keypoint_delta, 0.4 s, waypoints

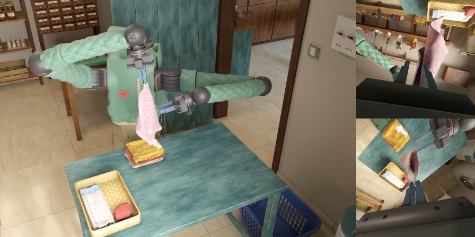R -157 705 1414, 13 99 -9, 99 -13 -3, 4. L -90 900 1498, -95 24 -22, 22 0 -97, 32. Base. Camera 1282, 0 54 84, 100 1 0

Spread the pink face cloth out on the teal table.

R500500500505499500496501500 L478505495500500500500500500
